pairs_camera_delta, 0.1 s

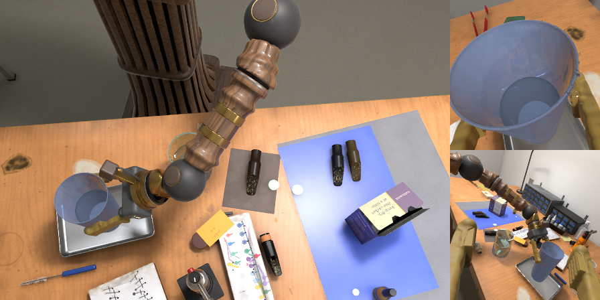R -406 -265 664, 84 54 -10, -54 77 -35, 100. L -247 102 789, -86 25 45, -8 -93 36, 86. Camera 1774, -1 -36 -93

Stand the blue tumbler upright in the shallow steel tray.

R: position x=+0 y=+0 z=+0 rotation rx=+0.0 ry=-0.1 rz=+0.1 | L: position x=-1 y=+0 z=+1 rotation rx=+0.1 ry=-0.1 rz=+0.1 grip=+14
